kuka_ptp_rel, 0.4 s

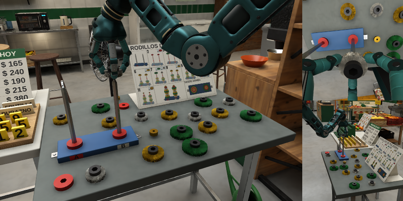R joints -10 33 98 15 -94 163, 569 111 259, 0 0 -100, -84 -54 0, 49, tips 0 -32 152, 29 17 152, -29 17 153. Torso joints 834. Base. Camera 20 446 452, 68 -60 -42, -67 -74 -2

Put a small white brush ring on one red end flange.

PTP_REL {A1 0.00, A2 -2.72, A3 -3.23, A4 -0.01, A5 5.75, A6 -1.52}
GRIP(34.4)
